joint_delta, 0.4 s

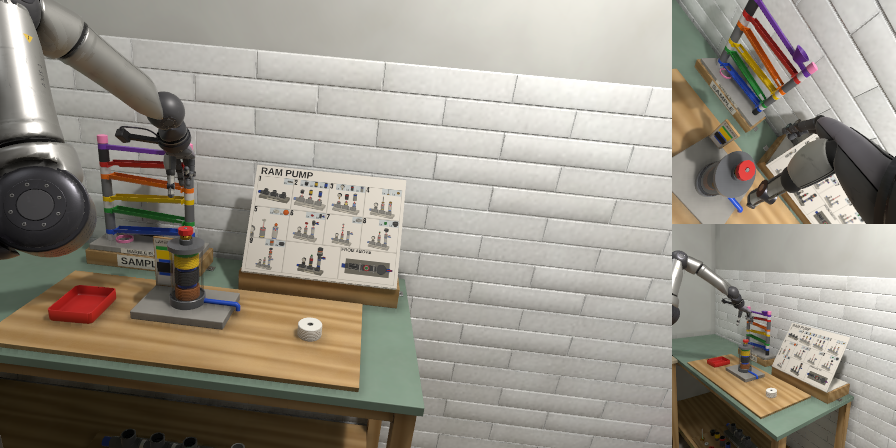R joints 151 -13 -42 115 -104 30 114, 472 -341 325, 0 0 -100, 93 -38 0, 81, tips 13 -9 104, 20 87 105, 5 88 105, -8 34 56. Torso joints 801. Base. Camera -521 -266 611, 85 -40 -34, -40 -91 9

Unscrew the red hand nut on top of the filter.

R486644554497612457216466t500521501i500484500m500479500r500500500 B500500500
